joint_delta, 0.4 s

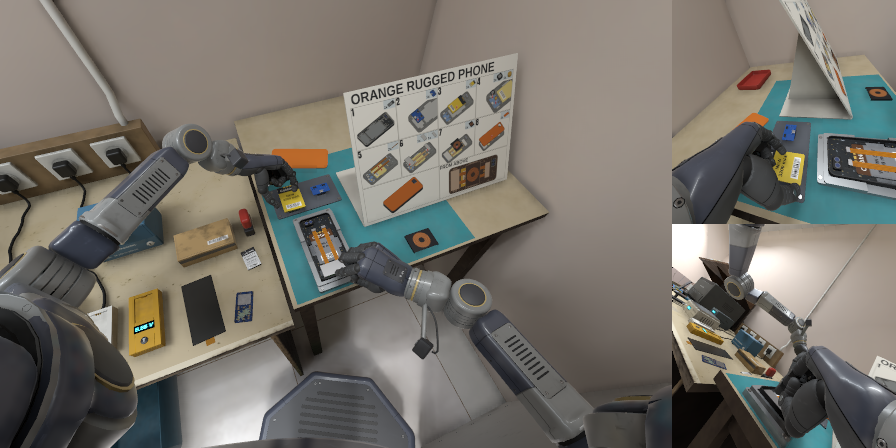R joints 95 30 -128 102 116 -37 -96, 358 24 47, 24 70 -67, 22 63 75, 0, tips 21 44 80, 18 48 125, 6 43 74, -10 40 66, -22 39 60. L joints 54 58 -79 75 89 -60 -14, 541 178 51, -21 -36 -91, -86 52 -1, 29, tips 15 -16 124, 15 -77 125, 7 -44 75, -10 -40 66, -21 -39 60. Torso joints 554. Base. Head 6 56. Camera 104 8 603, 55 6 -83, 11 -99 0

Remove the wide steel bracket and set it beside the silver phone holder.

R499500501501499501502500t500499501i500500500m500499500r500500500l500500500 L510472445621500469483500t500500500i500500500m500500500r500500500l500500500 B500500500 E499500
